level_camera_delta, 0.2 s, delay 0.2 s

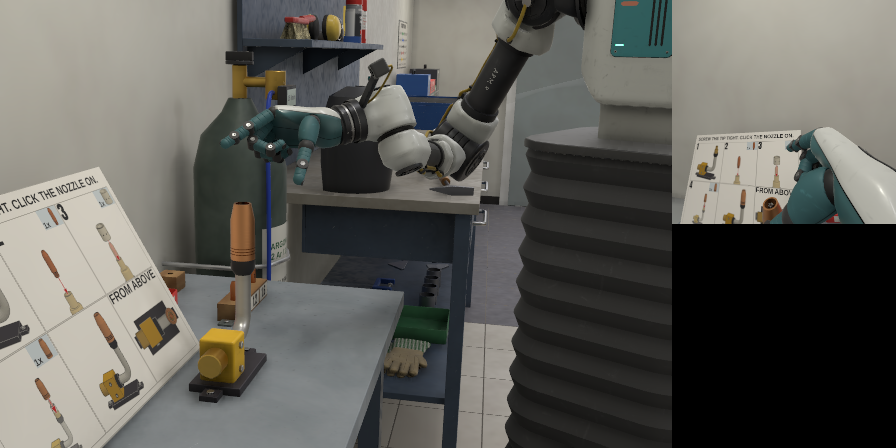R -99 151 1039, -45 56 -70, -89 -36 28, 72, tips 15 -12 123, 16 106 124, 6 44 75, -10 40 66, -21 39 60. Base. Camera 1256, 0 23 97, 100 -2 0

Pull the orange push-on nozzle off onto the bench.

R504556524482521467499t500500500i500500500m500500500r500500500l500500500 B500500500
